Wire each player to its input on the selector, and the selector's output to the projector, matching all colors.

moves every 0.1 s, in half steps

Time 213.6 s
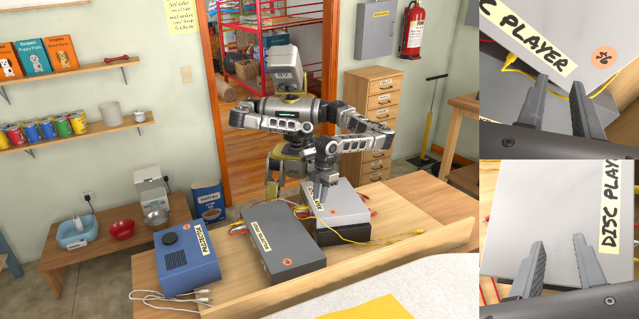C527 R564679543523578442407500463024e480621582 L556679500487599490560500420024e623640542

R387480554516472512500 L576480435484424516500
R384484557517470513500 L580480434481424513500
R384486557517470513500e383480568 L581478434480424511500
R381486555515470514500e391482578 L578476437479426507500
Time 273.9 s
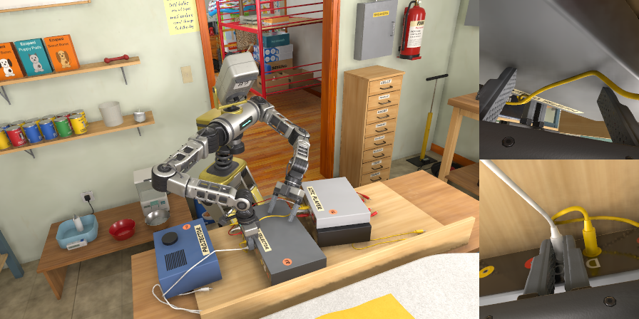C527 R487713482504600501471500596010e417638495 L517701508455574449575500434088e552664607

hold
R499502497500502500514 L503514504
R497498496 L501494503504500495460
R493480497 L501472503504500495460
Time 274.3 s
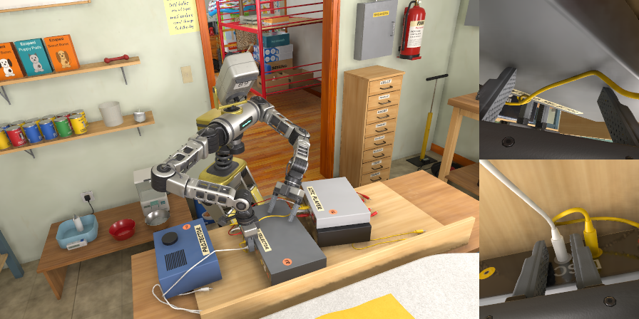C527 R486713481504600501472500596024e416638495 L517701508456575450575500434080e552663607

R487458494 L505450509502500496460
R475438482500502500500 L521450543505502494475
R464424468499504502500 L540462579509504491500
R456418453500508504500 L553470603510504487500
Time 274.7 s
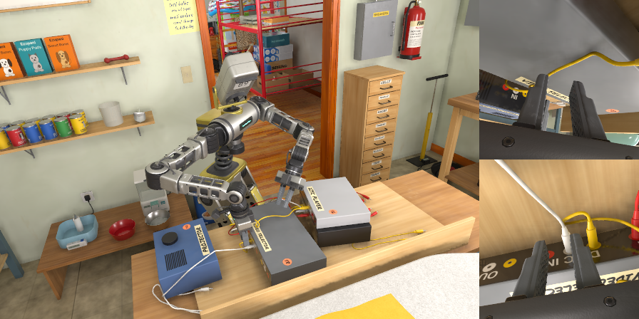C527 R481701478504600501473500596024e411636498 L521692517459578454574499433024e560658612

R449424440499510506500 L557472613511504485500
R437448423498514508500 L557476618513504486500
R429472413498516508500 L557476618513506486500
R424488408498516508500 L558476616513506486500
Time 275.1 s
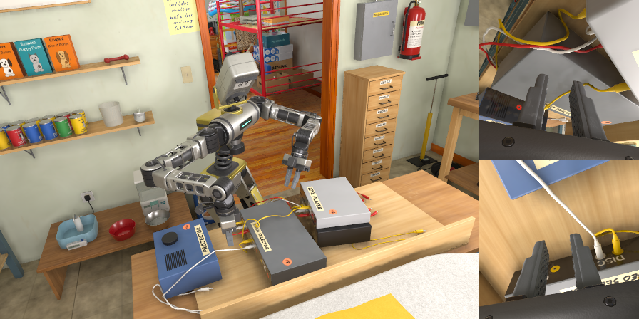C527 R470689465500600500481500598024e408636500 L531687538465585460573497431024e572653630

R424490408498516508500 L560476617513506486500
R425484411498516510500 L559476619513504486500
R430478418498514510500 L559474619512504484500
R446476437499510506500 L560474617512506484500
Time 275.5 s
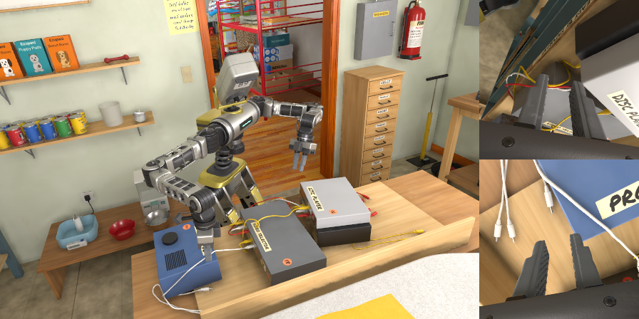C527 R453685444493600500494499600024e410635499 L545680565475592469570495429024e578647650

R463480456498508504500 L558474616511506485500
R484490477 L558474616511506485500
L559474619512506484500
L559474619512506484500
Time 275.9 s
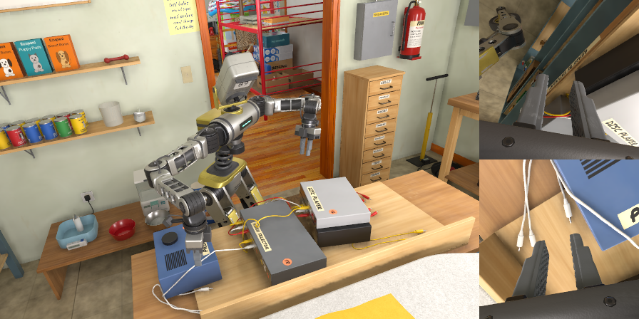C527 R448682438492600500497500600024e412635497 L557675590485596477566493425024e578641671

L559474619512506484500
L560474617511506485500
L560472617510506485500
L560472617510506483500
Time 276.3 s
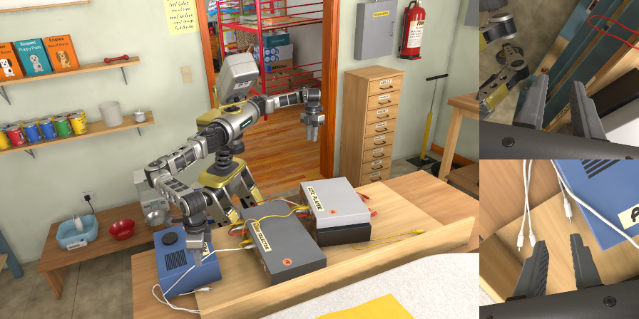C527 R448683438492600500497500600024e412635497 L569669615495599484562491422024e572638692

R498500499 L558472616510506483500
L558472616510506483500
R500500500 L560472617510506485500
L559474614510506485500
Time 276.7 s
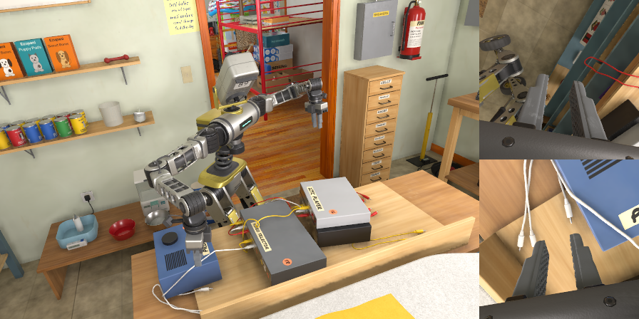C527 R448683438492600500497500600024e412635497 L581663639507599491558489419024e560635709

L555474608510506485500
L543478587509506486500
L531486561505504489500
L517494530
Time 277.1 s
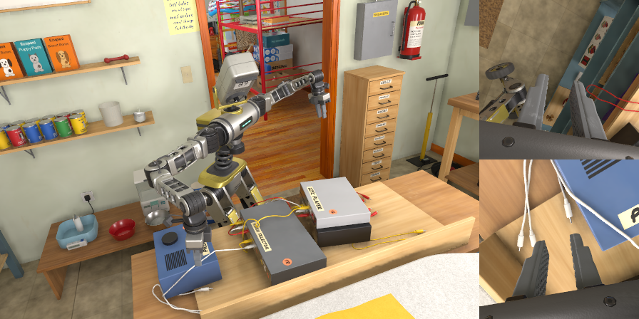C527 R448683438492600500497500600024e412635497 L591659658516599496553488416024e550634718

hold
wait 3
L500500500
hold
R499498502
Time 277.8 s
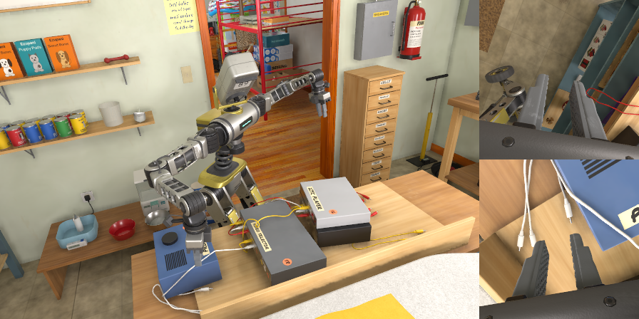C527 R448683438492600500497500600024e412635497 L591658659517599496553487416024e549634718

hold
R500500500
hold
R500500500499496502475
R500500500499484502500
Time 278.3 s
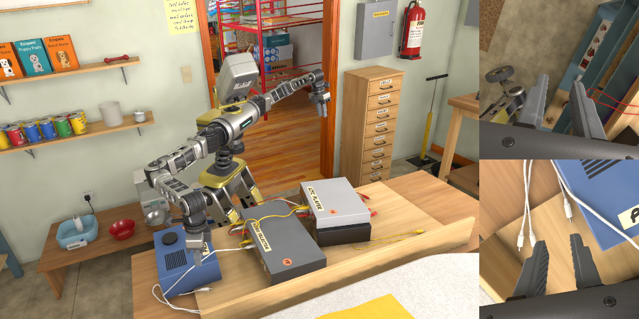C527 R448682438491600499496500600023e412635498 L591658659517598496553487416024e549634718

R502502501500466500500
R503504499500440500500
R505506498499418502500
R507506499498402504500
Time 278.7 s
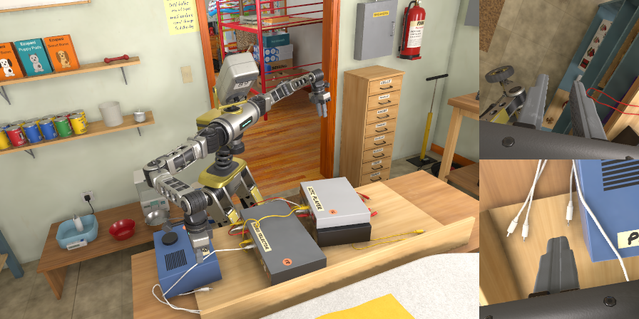C527 R448683438492600496457500590000e411635498 L591658659517598496553487416024e549634718

R509506500499394502500
R509506500499392502500
R508506502497392501500
R510506502497392501500
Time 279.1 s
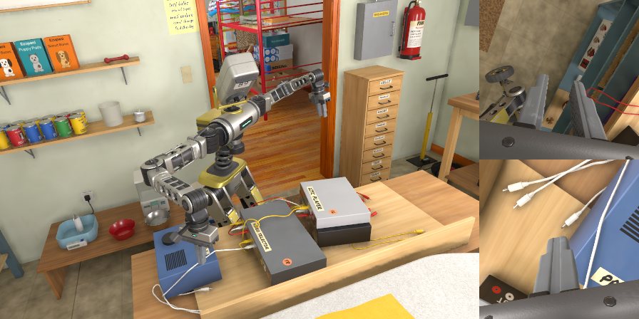C527 R450684438496599489406500534000e407634500 L591658659517599496553487416024e549634718

R510506502498392499500e485504508
R511506501498392499500e488506506
R510506502498392499500e493504506
R510506502498392499500e494500504
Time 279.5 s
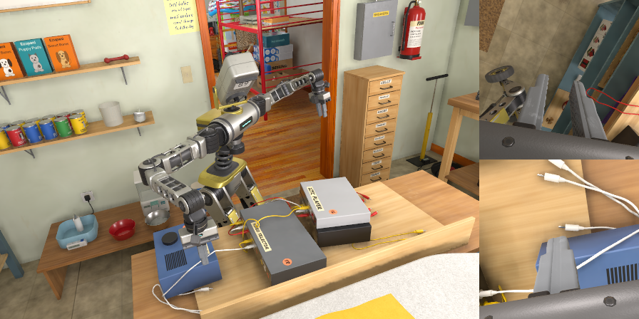C527 R452686438505599488406500466000e405635502 L591658659517598496553487416024e549634718

R509506504498392499500e497502501
R509506504497390496500
R508506506499390497500
R508506506498392499500
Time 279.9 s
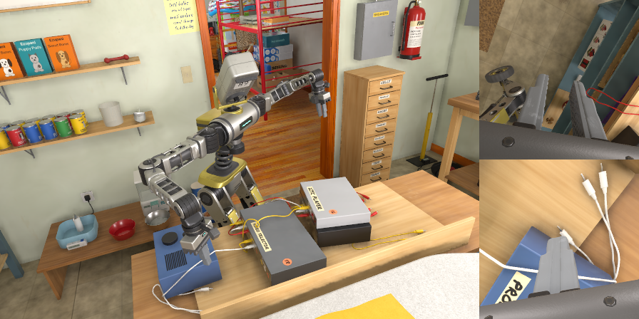C527 R454687440514599496468500405000e406635502 L591658659517598496553487416024e549634718

R508506506499392497500
R507508508501392498500
R506506507501390498500
R506506507501390498500
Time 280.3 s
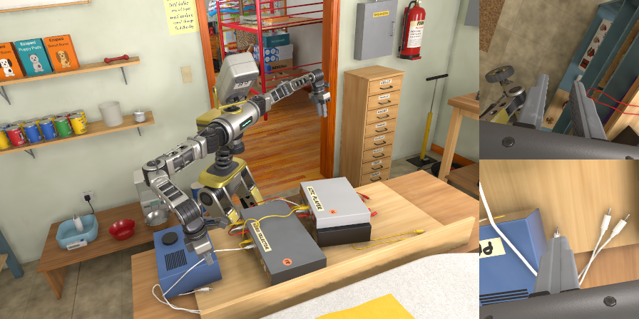C527 R456688441514599508545500411000e410635498 L591658659517598496553487416024e549634718

R504506506501392498500
R504506506501392498500
R503506504503392499500
R503506504503396499500
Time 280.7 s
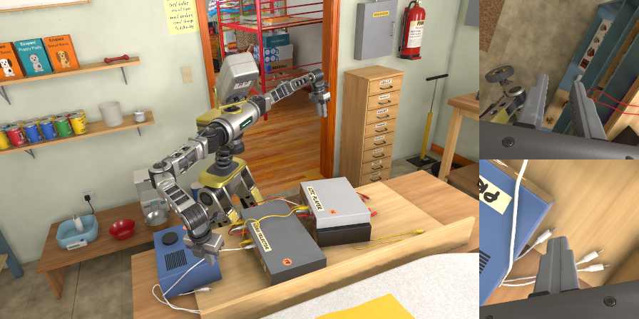C527 R457690442506598517595500470000e417636495 L591658659517598496553487416024e549634718

R501506503502406501500
R499504502500428500500
R502502501500450500500
R500502500500474500500
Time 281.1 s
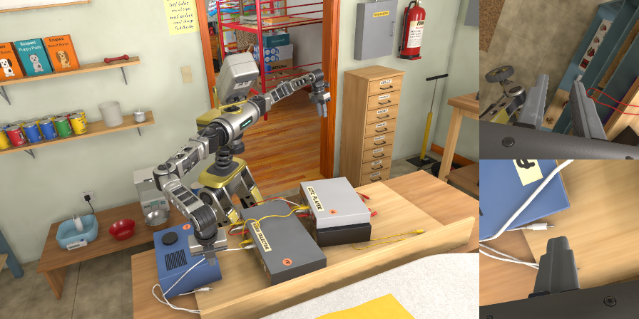C527 R457691443496598519598500520000e420637493 L591658659517599496553487416024e549634718

hold
hold
hold
R499522506
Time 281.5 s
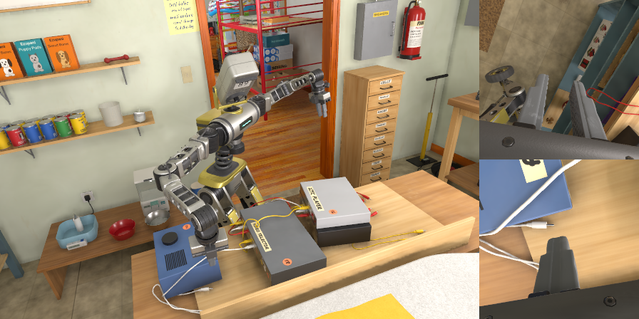C527 R457691443495598518596500527000e421637493 L591658659517598496553487416024e549634718

R497546512
R493566514
R493574514
R493572510500498500500
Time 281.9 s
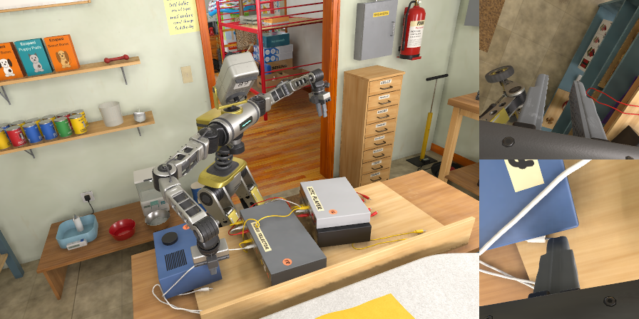C527 R456705446494598519596500527000e419638494 L591658659517599496553487416024e549634718

R495566506500496500500
R496558505500496500500
R495552502500496500500
R496542500
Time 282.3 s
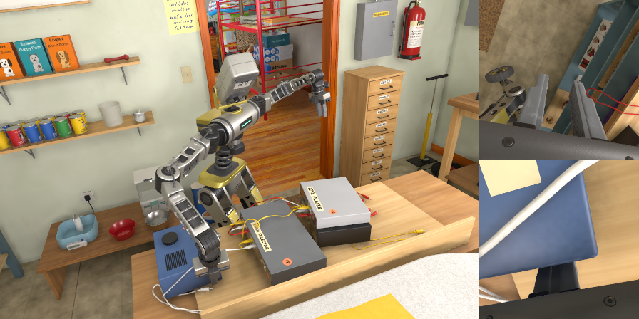C527 R454716446494598519595500530000e420639493 L591658659517599496553487416024e549634718

R498530499
R496516489498504499500
R492504480496508498500
R484500483
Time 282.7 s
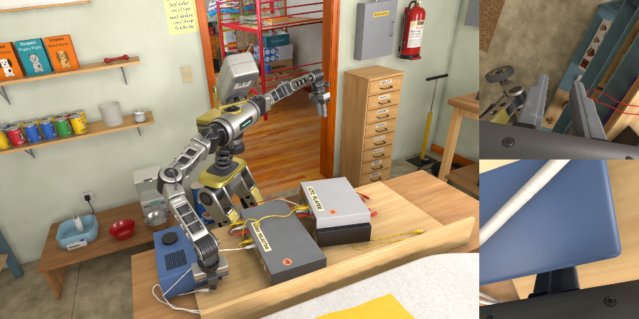C527 R454720444495598518596500528000e422641493 L591658659517599496553487416024e549634718

R477500491
R472500498
R471500500500498500500
R484500488496506498500
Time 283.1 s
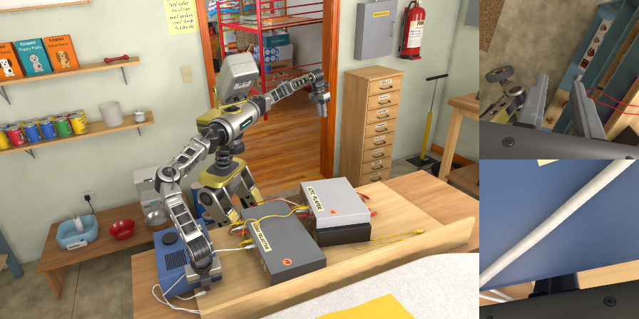C527 R448720443495598517596500527000e420640494 L591658659517598496553487416024e549634718

R499500473490516498500
R508500464487522498500
R509500462487522498500
R507492468487520498500
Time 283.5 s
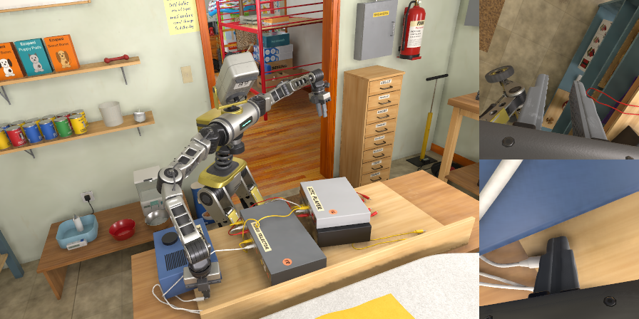C527 R449720436499600509599500512000e422641493 L591658659517599496553487416024e549634718

R505480476489518499524
R502464487494520499500
R499456497500528500500
R496462498502548501500
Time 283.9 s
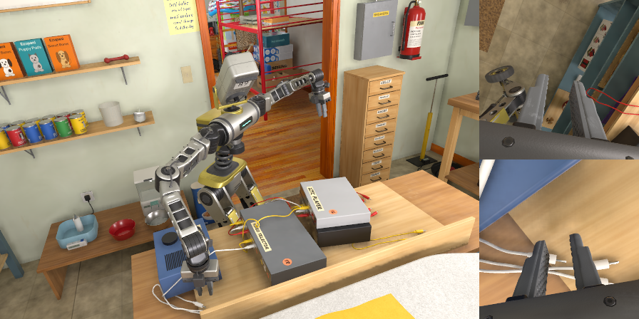C527 R449713433500600506600500493024e420639494 L591658659517598496553487416024e549634718

R498476495502566501500
R497484492503576504500
R497484492504578502500
R499482493502578501500
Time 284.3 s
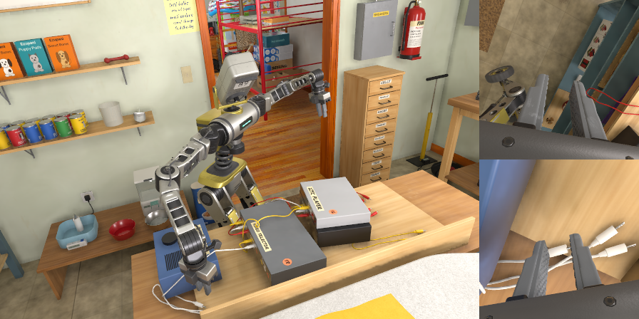C527 R448709432502600507581502442024e420639493 L591658659517599496553487416024e549634718

R497482492502578501500
R498484490503578499500
R500484491504578500500
R500484491503576499500
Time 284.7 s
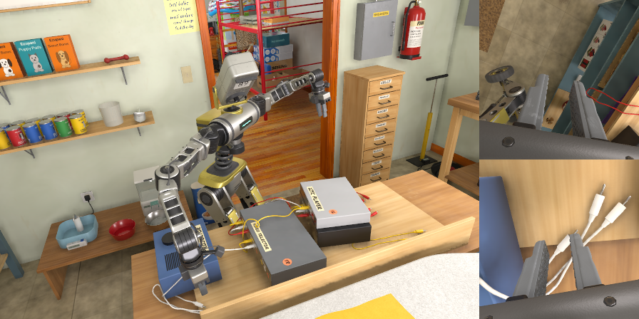C527 R448705430506600507537504407024e420639493 L591658659517598496553487416024e549634718

R499484493503572499500
R496488494503560499500
R498492495502542501500
R499496497500522500500
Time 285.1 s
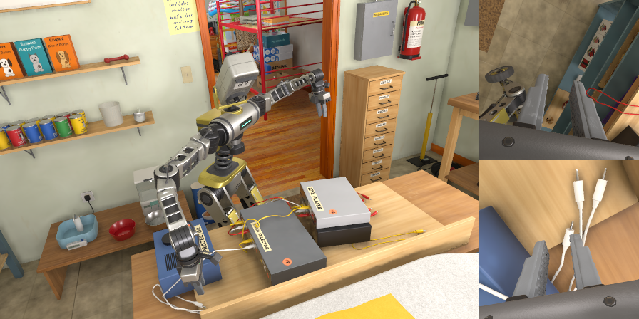C527 R448703429509599505499505400024e420638494 L591658659517599496553487416024e549634718

hold
hold
hold
R494496499502514501500
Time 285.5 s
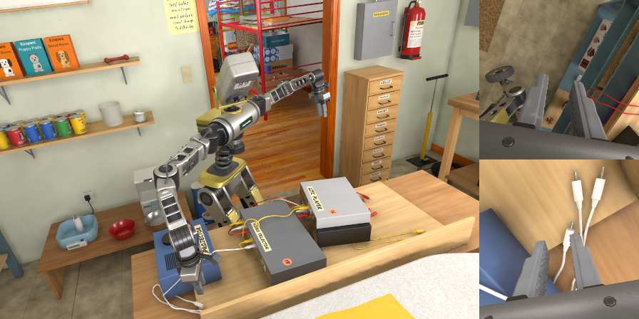C527 R448703429509599505497505400024e419638494 L591658659517599496553487416024e549634718

R483492499502530501500
R472486498504548502500
R465484499505564503500
R461482499506572501500
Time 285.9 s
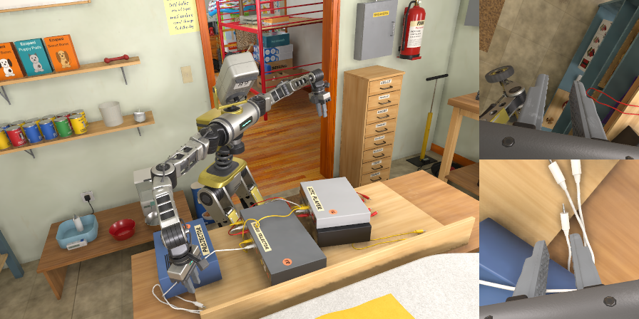C527 R442700429510599504459508409024e417637495 L591658659517599496553487416024e549634718

R459480498504576500500
R459480498504576500500
R459480498507576499500
R459482498507576499500
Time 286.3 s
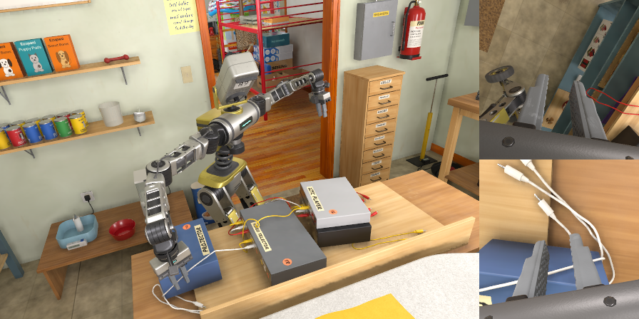C527 R434696428512599503421511440024e413635497 L591658659517599496553487416024e549634718

R459482498505576498500
R461480499504576495500
R460480496504576495500
R460480496504576495500
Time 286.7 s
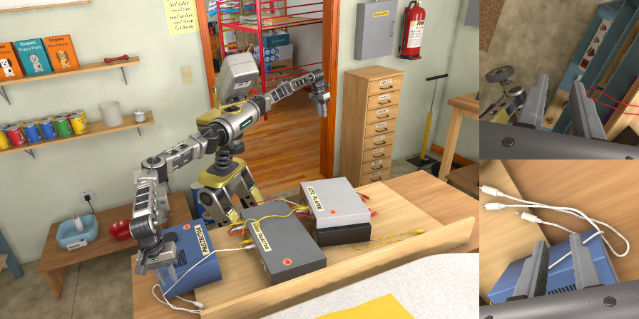C527 R425692428515599499401515492024e408632500 L591658659517598496553487416024e549634718

R462482495503572495500e477496516
R470486499502556496500
R480490499501538498500
R489496499501520498500
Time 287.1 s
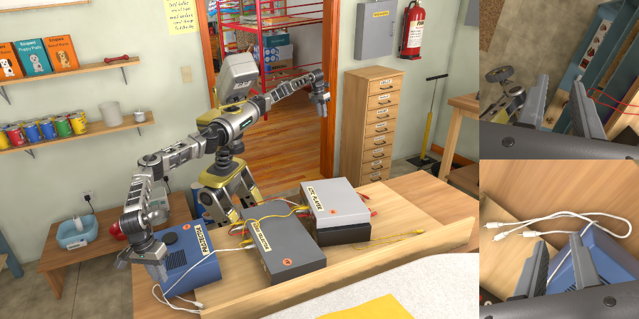C527 R419689427516598494408517535024e405631502 L591658659517599496553487416024e549634718

hold
hold
hold
R512504497504512502500
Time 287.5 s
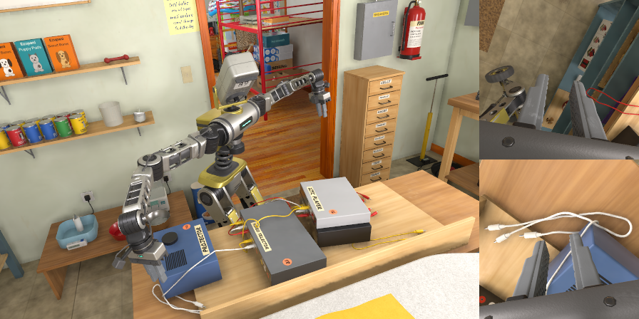C527 R418689427517598493409518537024e404631503 L591658659517598496553487416024e549634718

R524510496508526502500
R543520494511544501500
R557524492513560500500
R567528490516568499500
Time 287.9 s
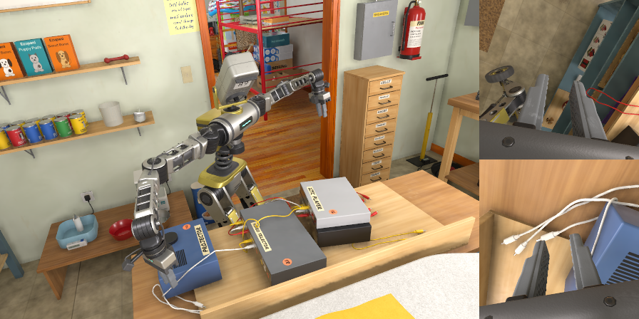C527 R428693426514599497428513568024e409633499 L591658659517598496553487416024e549634718

R570530489520572496500
R571530490519574493500
R571528490516572490500
R570528489512570488500
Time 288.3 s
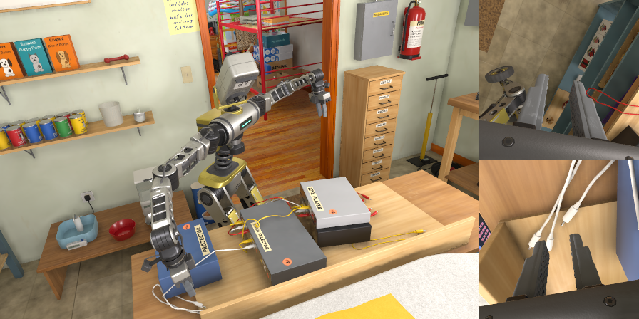C527 R443699423520598501472505596024e419638494 L591658659517598496553487416024e549634718

R565526489512566488500
R553520490509550491500
R535512492505534494500
R517506497502518496500
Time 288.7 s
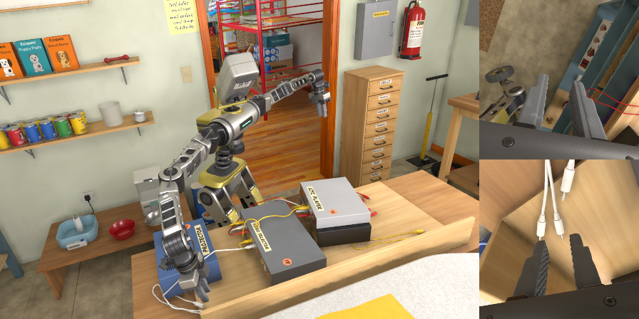C527 R453703421525597499506500600024e424641492 L591658659517599496553487416024e549634718

hold
hold
hold
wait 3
R498500499
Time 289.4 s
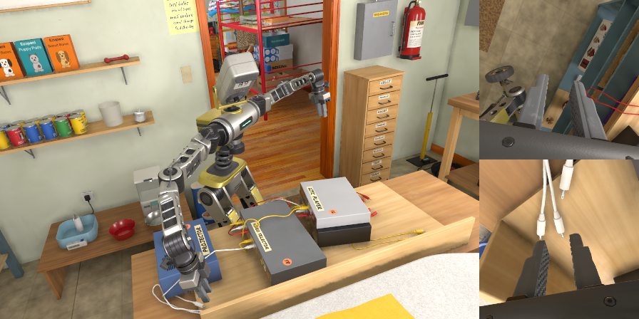C527 R453703421525597498506500600024e424640492 L591658659517598496553487416024e549634718

hold
hold
hold
R508526502500500500495
R518554504
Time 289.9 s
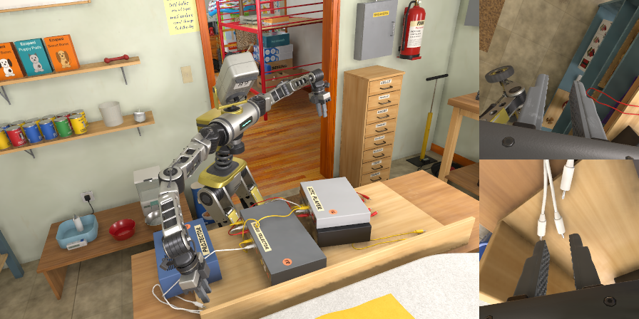C527 R454705421526597498506500600019e424641492 L591658659517598496553487416024e549634718

R523570502
R522570500
R516556499
R507536499
